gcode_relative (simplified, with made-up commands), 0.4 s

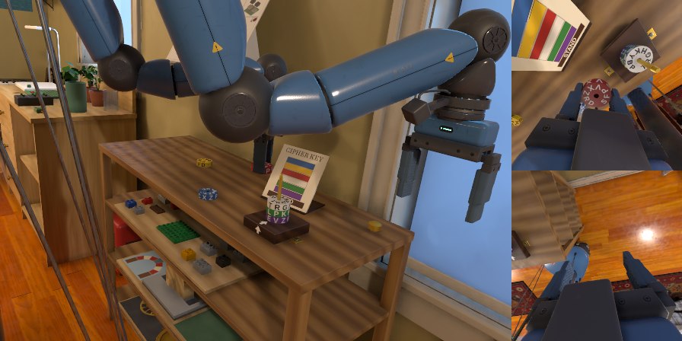R 452 -451 207, 0 0 -100, 0 -100 0, 94. L 494 -8 127, 0 0 -100, -81 -58 0, 50. Base. Camera -98 -678 399, 62 72 -31, 77 -63 8

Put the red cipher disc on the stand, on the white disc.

T2 G91 G1 X-14.3 Y-65.9 Z33.1 A0.0 B0.1 C-3.5 S40.4
